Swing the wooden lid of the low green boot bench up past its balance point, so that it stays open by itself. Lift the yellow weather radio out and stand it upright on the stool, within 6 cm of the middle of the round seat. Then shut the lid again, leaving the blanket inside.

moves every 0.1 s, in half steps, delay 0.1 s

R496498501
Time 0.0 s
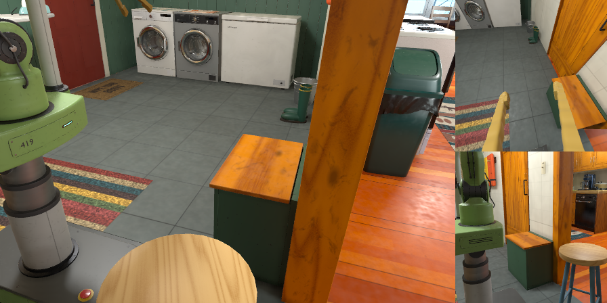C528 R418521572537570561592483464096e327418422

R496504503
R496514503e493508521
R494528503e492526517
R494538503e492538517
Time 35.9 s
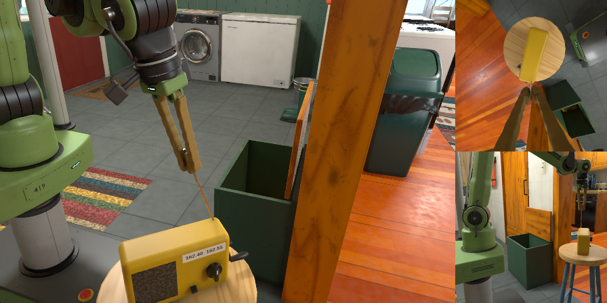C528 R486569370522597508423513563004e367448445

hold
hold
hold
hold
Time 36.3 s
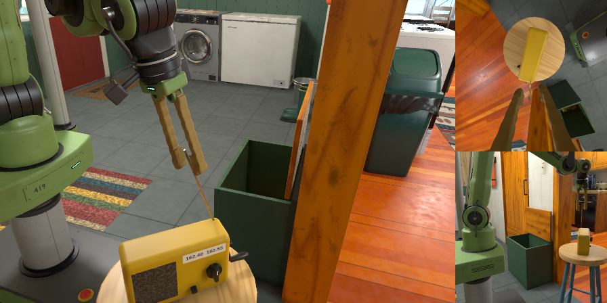C528 R486569370522597508423513563038e367448445

hold
R496480503
R495464509
R502464530498498500500
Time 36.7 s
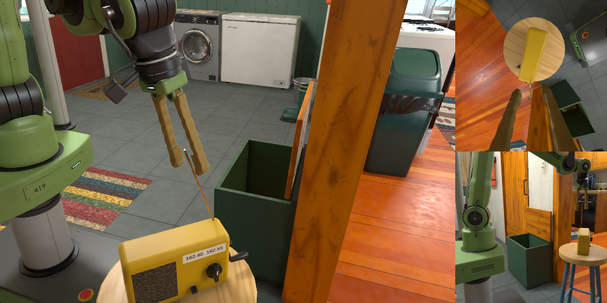C528 R486568370522597508423513563044e366448446

R517476554
R531488581498496498500
R537500596496496497500
R542504603496496497500
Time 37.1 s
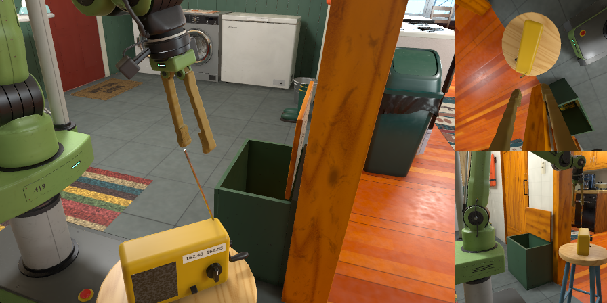C528 R489563381522597506422514561044e363447451

R542504605497494496500
R542506605497494496500
R542506605497496496500
R542504605498496498500
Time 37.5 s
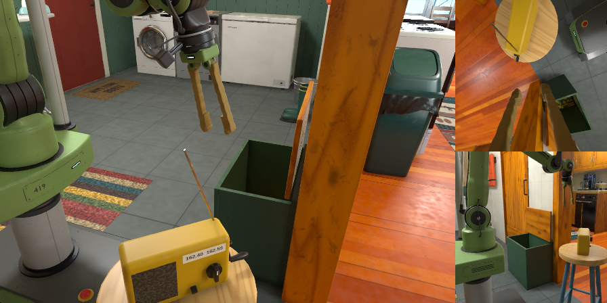C528 R499564403524597503420517558044e361446455

R542504603498494498500
R544506605499494496500
R544506605499496496500
R542504605497496496500
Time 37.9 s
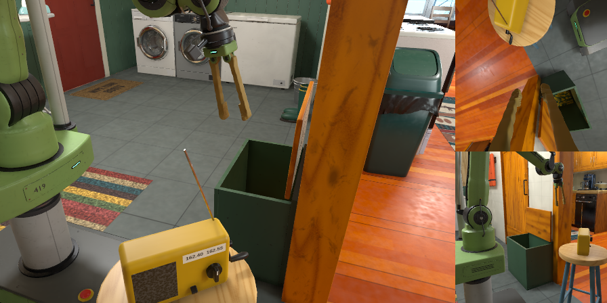C528 R508566426525597501419520554044e363446457

R542504603497494496500
R542504605497494496500
R544506605
R544506605500496498500
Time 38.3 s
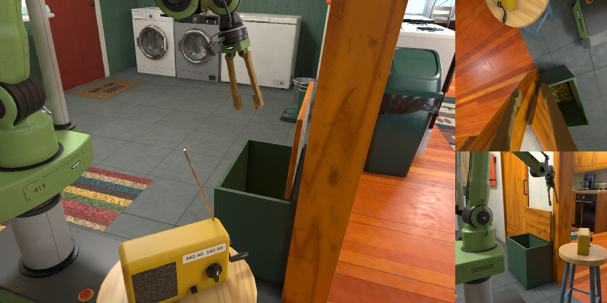C528 R518567448526596499417523551044e368447459

R544506603498494498500
R542504605497494496500
R542504603497494496500
R544506603
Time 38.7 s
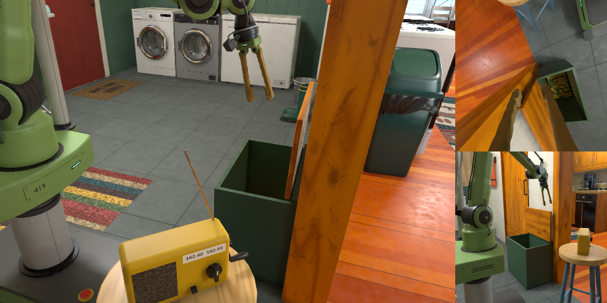C528 R527569471528596497416526547044e377449463

R544506603498496498500
R542504605497494496500
R542504605497494496500
R544506603498494498500
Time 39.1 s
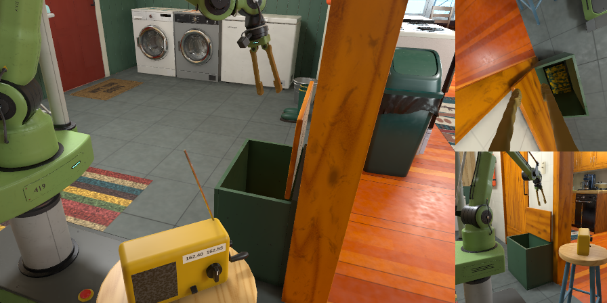C528 R537571494529596495415528544044e388452469

R544506603498496498500
R542504605497496496500
R542504605497494496500
R542506603497494496500
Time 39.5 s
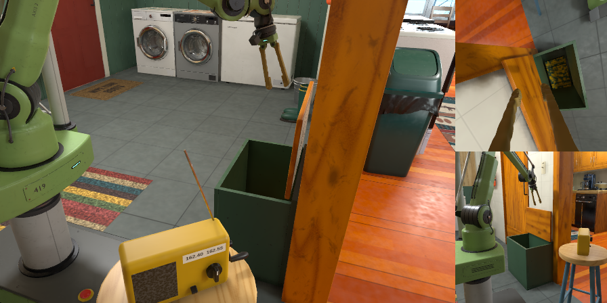C528 R546572516530595493414531540044e399458478

R544506603497496496500
R542504605497496496500
R544504603498494498500
R546506599498494498500
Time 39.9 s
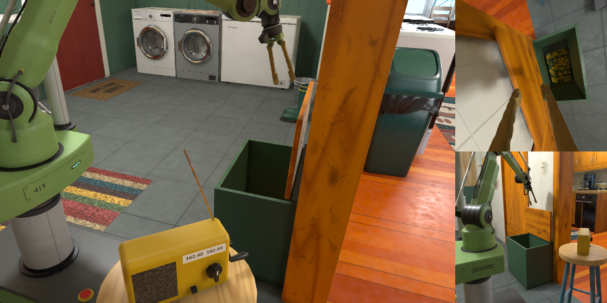C528 R556574539532594491413533536044e410466489

R551510594497496496500
R559516577497496496500
R568522555497494496500
R572524529497494496500
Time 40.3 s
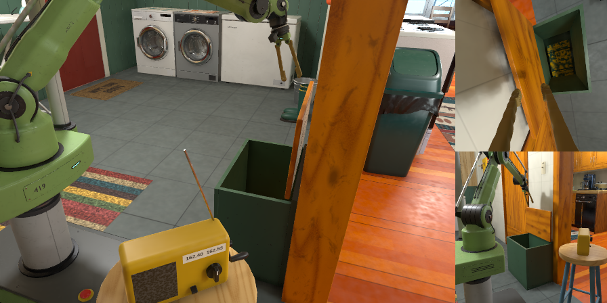C528 R567576558533594489412535532044e422478501

R568524507497496496500
R553522491
R537514491500498498500
R517504494
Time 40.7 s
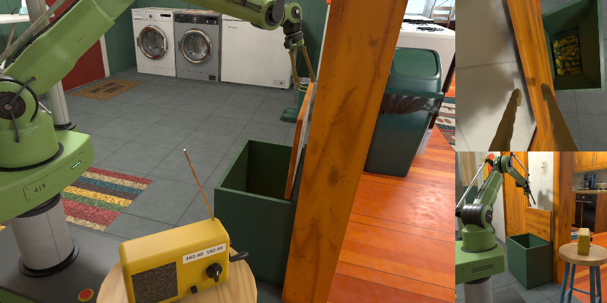C528 R582582562535593488412536529044e433490505

hold
R498498500
R500498500500500498500
R498500500
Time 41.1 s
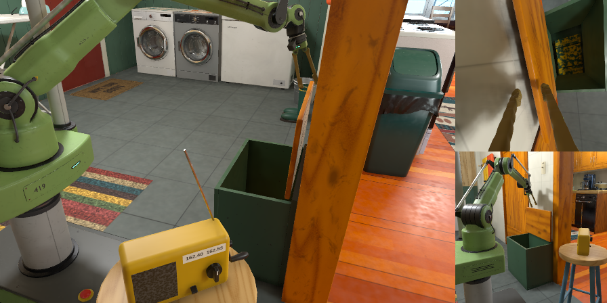C528 R584583561535593489412537529044e435492505

R498512500
R500526500
R500536498
R498540498
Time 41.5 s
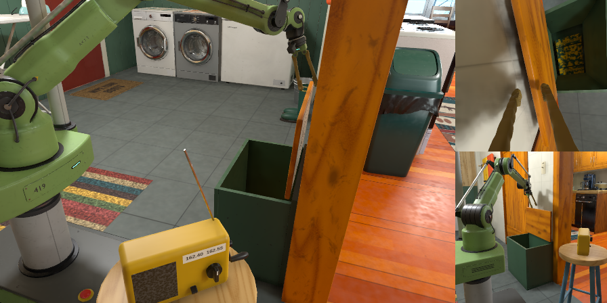C528 R584586561536593489412538529044e435493506

R498538500
R496532501500500498500
R484520504497500496500
R469510510497500494500
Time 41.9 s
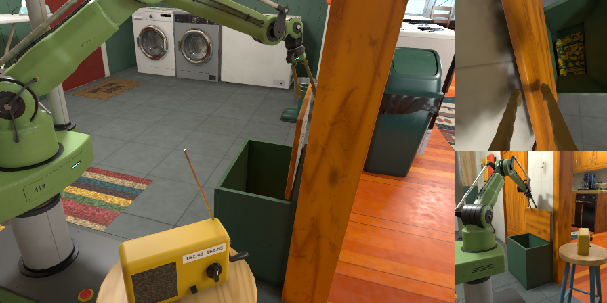C528 R584595560536592489412538529044e436495506

R454504516497500492500
R448504519497500490500
R444506520497500490500
R440510520496500488500
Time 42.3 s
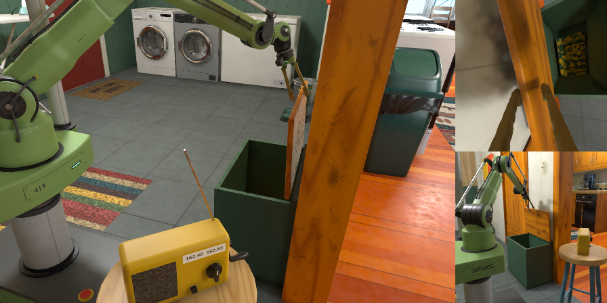C528 R576597563542590487415544528044e430489507

R429518524494500487500
R417524529494500483500
R413534530494500483500
R413540528494500483500
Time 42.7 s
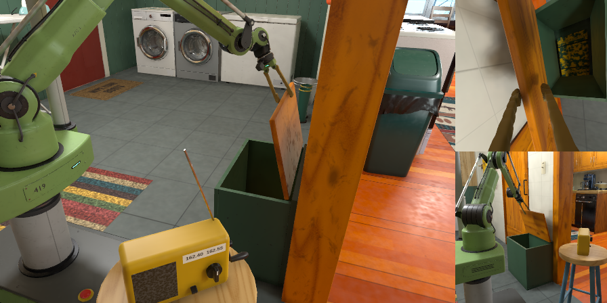C528 R561601568552584484420554526044e421482510

R417550527494500483500
R419554527494500483500
R425560526492502483500
R431566524494502485500
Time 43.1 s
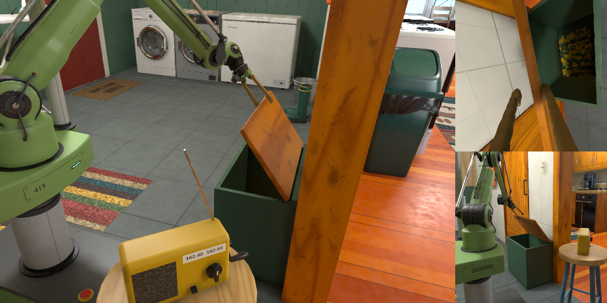C528 R543612574564575481429567523045e414480517

R436574523494500485500
R442578520494500485500
R448582519494502485500
R454584516494502485500
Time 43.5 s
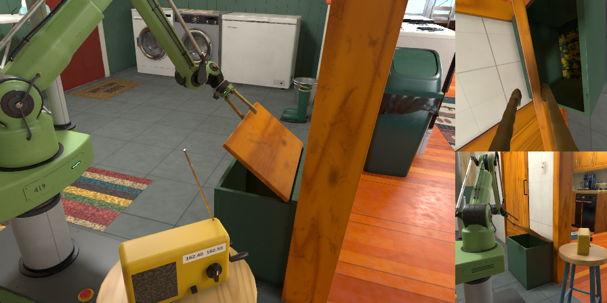C528 R529628579573565477439576520045e414488528

R459590514494500485500
R465590513494502485500
R471582510494502487500
R477572509494500489500
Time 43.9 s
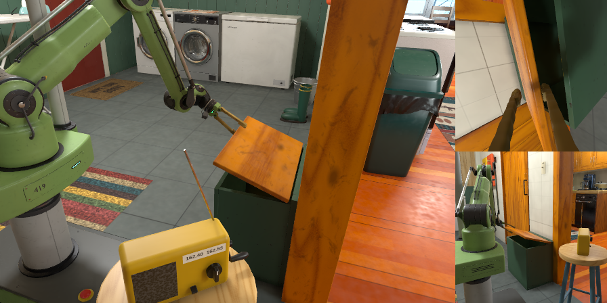C528 R520647581581553475449585517045e417505542

R484560504495500491500
R490550503497502492500
R494540503497502494500
R496534503497500494500
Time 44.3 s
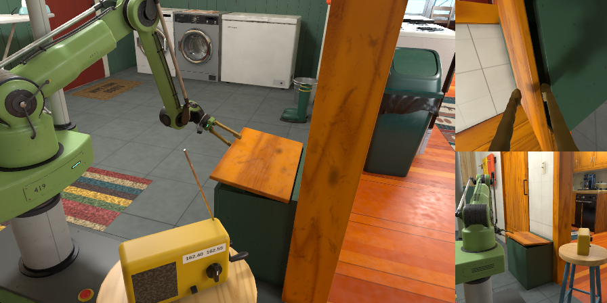C528 R516662583585545473457589514045e419521551

R498528500
R498522500499500496500
R500518500
R500516500498500498500
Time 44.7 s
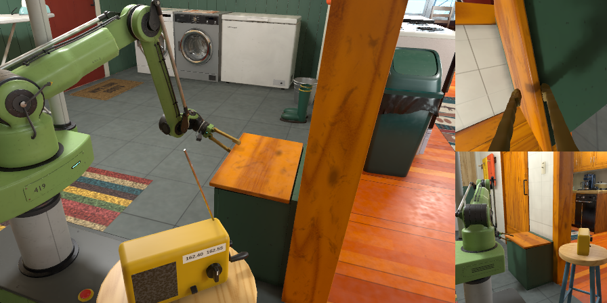C528 R516669583587541472461591513045e420529554

R500508500
hold
hold
hold
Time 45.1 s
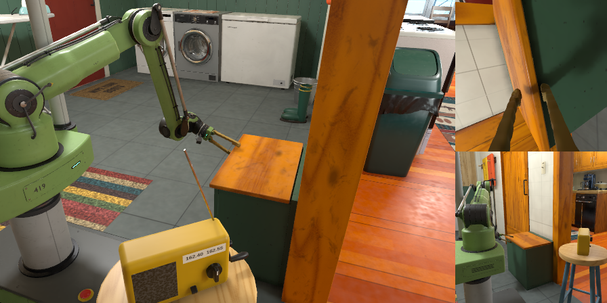C528 R516671583587540472461591512044e421532555

hold
hold
hold
R500498500
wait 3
R483494506500500500540
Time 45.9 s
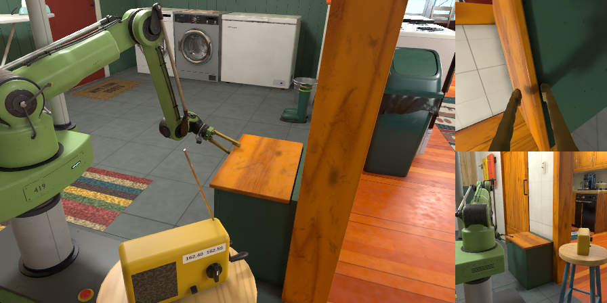C528 R516671583587541472461591512044e421532555

R463486511500500500540
R446472517502500502540
R436458521503500506540
R438438518504502514540
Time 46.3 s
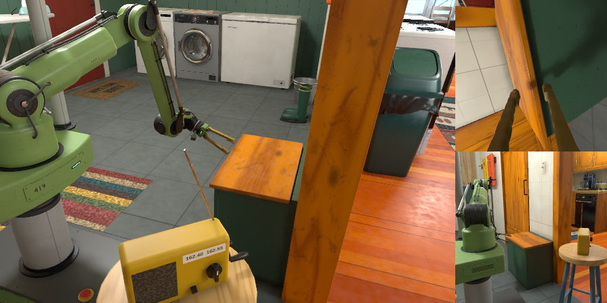C528 R508667585587542473460591513056e416528556

R448422517507500521536
R455416514507500523500
R459422514507500521500
R469440510506500515500
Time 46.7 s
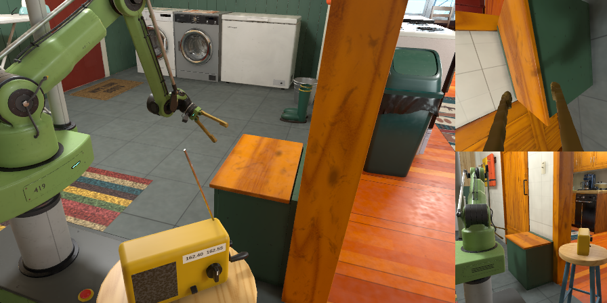C528 R497651589579555474447583517092e407508551

R479458507504500512500
R490480503
R496492501
hold
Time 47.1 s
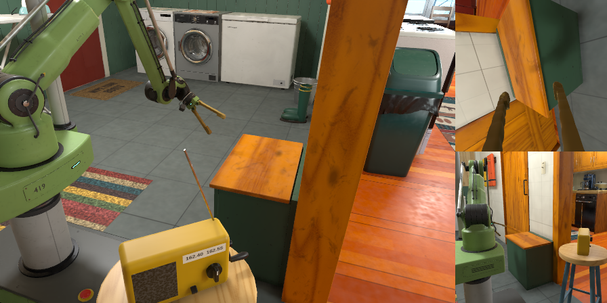C528 R493644590575562475441579519096e402496545

hold
hold
hold
hold
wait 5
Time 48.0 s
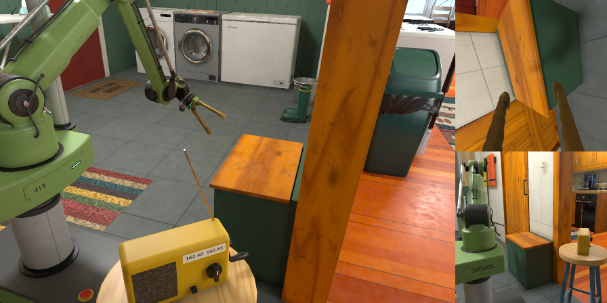C528 R493644590575561475441579519096e402496545

hold
hold
hold
hold
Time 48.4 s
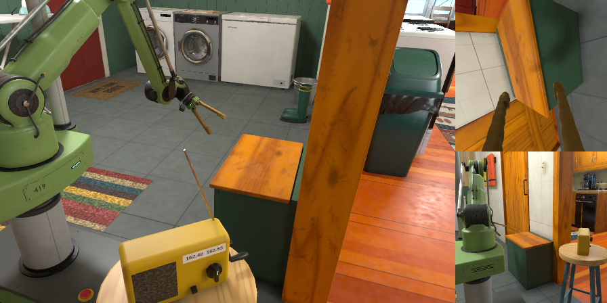C528 R493644590575561475441579519096e402496545

hold
hold
hold
hold
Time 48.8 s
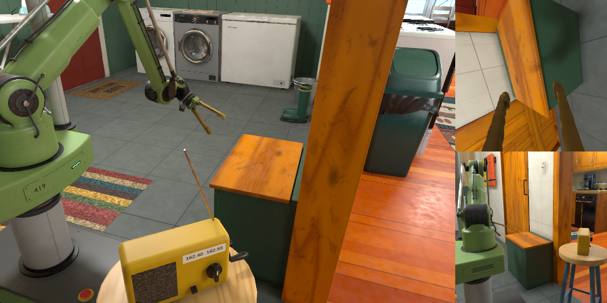C528 R493644590575561475441579519096e402496545

done
